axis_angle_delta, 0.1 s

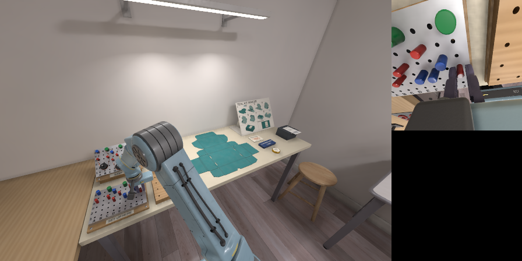R 524 230 22, 0 0 -100, 0 -100 0, 15. Camera 22 147 610, 79 -36 -50, -42 -91 0

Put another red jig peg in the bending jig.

position: 0.0 0.1 0.7; rotation: -0.75 -0.55 -0.37 0.1
